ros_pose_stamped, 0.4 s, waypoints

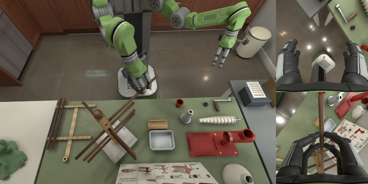R 627 -17 320, 29 25 -92, 70 60 39, 7, tips 18 -12 146, 18 12 146, -18 11 146, -18 -12 146. L 402 489 210, 15 13 -98, 71 -71 2, 126, tips 18 74 147, 18 -74 147, -18 -74 147, -18 74 147. Base. Camera 953 -60 854, -50 4 -86, 11 99 -2
right_pose: {position: {x: 0.6266, y: -0.0170, z: 0.3201}, orientation: {x: 0.410, y: 0.891, z: 0.180, w: 0.081}}
right_gripper: {position: 0.0074}
right_thumb: {thumb_x: 0.0182, thumb_y: -0.0116, thumb_z: 0.1465}
right_index: {index_x: 0.0184, index_y: 0.0118, index_z: 0.1463}
right_middle: {middle_x: -0.0184, middle_y: 0.0114, middle_z: 0.1463}
right_ring: {ring_x: -0.0184, ring_y: -0.0119, ring_z: 0.1461}
left_pose: {position: {x: 0.4016, y: 0.4890, z: 0.2100}, orientation: {x: -0.919, y: -0.381, z: -0.095, w: 0.029}}
left_gripper: {position: 0.1261}
left_thumb: {thumb_x: 0.0184, thumb_y: 0.0740, thumb_z: 0.1466}
left_index: {index_x: 0.0184, index_y: -0.0741, index_z: 0.1465}
left_middle: {middle_x: -0.0184, middle_y: -0.0741, middle_z: 0.1465}
left_ring: {ring_x: -0.0184, ring_y: 0.0741, ring_z: 0.1465}
base: {forward: 0.0000, left: 0.0000, turn_left: 0.000}

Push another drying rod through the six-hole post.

right_pose: {position: {x: 0.6912, y: -0.0957, z: 0.3203}, orientation: {x: 0.407, y: 0.892, z: 0.180, w: 0.081}}
right_gripper: {position: 0.0000}
right_thumb: {thumb_x: 0.0182, thumb_y: -0.0057, thumb_z: 0.1441}
right_index: {index_x: 0.0184, index_y: 0.0032, index_z: 0.1430}
right_middle: {middle_x: -0.0184, middle_y: 0.0030, middle_z: 0.1429}
right_ring: {ring_x: -0.0184, ring_y: -0.0025, ring_z: 0.1430}
left_pose: {position: {x: 0.4019, y: 0.4886, z: 0.2101}, orientation: {x: -0.919, y: -0.381, z: -0.094, w: 0.030}}
base: {forward: 0.0001, left: -0.0001, turn_left: 0.000}
